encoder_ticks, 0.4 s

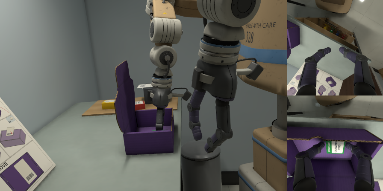R joints 105 -2 -119 94 -62 3 110, 393 -77 29, 14 -3 -99, 25 97 0, 57, tips 0 -37 146, 0 37 147. L joints 115 52 -104 125 -71 10 88, 363 256 143, 13 -22 -97, -21 95 -24, 21, tips 0 19 146, 0 -19 146. Torso joints 441. Base. Camera 504 693 344, -9 -97 -24, -99 12 -11
3241,2025,697,3117,1337,2081,3295,57,0,-37,146,0,37,147,3359,2644,867,3473,1237,2161,3045,21,0,19,146,0,-19,146,441,0,0,2048

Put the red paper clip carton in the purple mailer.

3321,2063,756,3169,1286,2143,3306,58,0,-38,146,0,38,147,3359,2644,867,3474,1237,2161,3046,21,0,19,146,0,-18,146,441,0,0,2048
